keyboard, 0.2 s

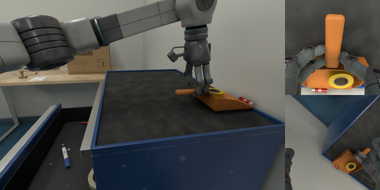R 190 -102 190, 0 100 0, -83 0 56, 126, tips 0 -75 146, 12 74 147, -12 74 147. L 168 147 422, 16 99 5, -19 -2 98, 17, tips 0 17 145, 12 -17 146, -12 -17 146. Camera 1159, 0 37 93, 100 -1 0

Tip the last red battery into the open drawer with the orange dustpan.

L> x15
